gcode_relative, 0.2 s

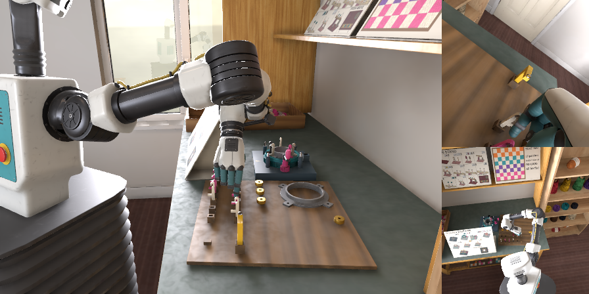R 270 -420 82, 0 0 -100, -91 -42 0, 8, tips 15 30 124, 16 63 126, 6 43 74, -10 40 66, -22 39 60. Base. Camera -401 -764 477, 81 47 -34, 50 -87 -2

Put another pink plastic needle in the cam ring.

G91 G1 X0.8 Y0.5 Z0.1 A0.0 B0.0 C0.0 S7.8
